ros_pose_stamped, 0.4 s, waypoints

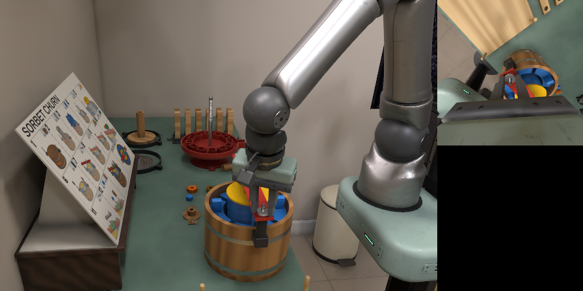R 406 137 219, -10 -18 -98, 87 -50 0, 23. Base. Camera 596 734 632, -14 -90 -41, -99 14 3
pose: {position: {x: 0.4064, y: 0.1375, z: 0.2189}, orientation: {x: 0.860, y: 0.499, z: -0.091, w: 0.053}}
gripper: {position: 0.0228}
base: {forward: 0.0000, left: 0.0000, turn_left: 0.000}

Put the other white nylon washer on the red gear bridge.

pose: {position: {x: 0.4063, y: 0.1374, z: 0.2171}, orientation: {x: 0.860, y: 0.499, z: -0.091, w: 0.053}}
gripper: {position: 0.0418}
base: {forward: 0.0000, left: 0.0002, turn_left: 0.000}
